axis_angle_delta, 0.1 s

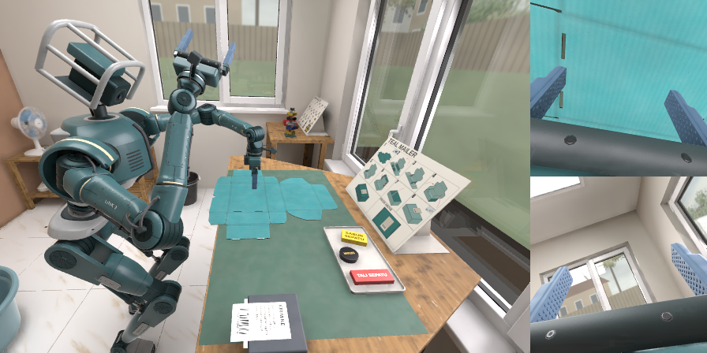R 408 -109 1363, 33 64 69, 94 -23 -23, 110. L 549 77 842, -1 0 -100, -6 -100 0, 110. Base. Camera 460 -865 1329, 13 89 -44, 99 -13 3

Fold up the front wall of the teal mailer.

right position: 3.6 2.2 -5.0; rotation: -0.69 0.70 -0.18 11.2
left position: 0.0 0.0 0.0
base: 0.0 0.0 0.0
